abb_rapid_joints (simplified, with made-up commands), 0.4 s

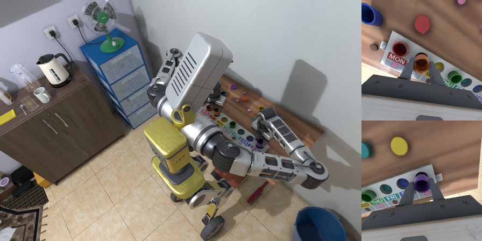R joints 71 53 -82 126 -103 91 -103, 342 -178 58, 0 0 -100, -8 -100 0, 37. L joints 90 42 -104 129 -104 81 -73, 334 132 58, 10 3 -99, 31 -95 0, 37. Torso joints 373. Base. Camera -236 -494 1047, 29 56 -78, 78 -61 -15
T_ROB_R: MoveAbsJ [71.1,52.7,-81.7,126.1,-103.2,91.0,-103.1], v10, fine, tool0;
T_ROB_R: g_MoveTo 37.0;
T_ROB_L: MoveAbsJ [90.0,42.0,-103.9,129.1,-104.4,80.9,-72.8], v10, fine, tool0;
T_ROB_L: g_MoveTo 37.2;
Set_torso [373.0];
Set_base [0.0,0.0,0.0];

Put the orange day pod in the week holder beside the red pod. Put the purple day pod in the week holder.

T_ROB_R: MoveAbsJ [70.5,52.5,-82.2,125.5,-104.2,90.5,-103.3], v10, fine, tool0;
T_ROB_R: g_MoveTo 34.2;
T_ROB_L: MoveAbsJ [89.2,42.0,-104.4,128.8,-105.5,80.4,-72.8], v10, fine, tool0;
T_ROB_L: g_MoveTo 33.9;
